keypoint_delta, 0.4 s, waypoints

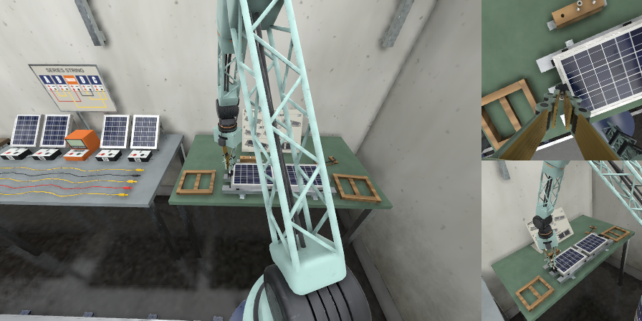R -64 661 738, -1 100 0, 85 1 -53, 10. Base. Camera 1605, 0 64 76, 100 0 0

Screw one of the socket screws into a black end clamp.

R500510500507501495493501504 B500500500
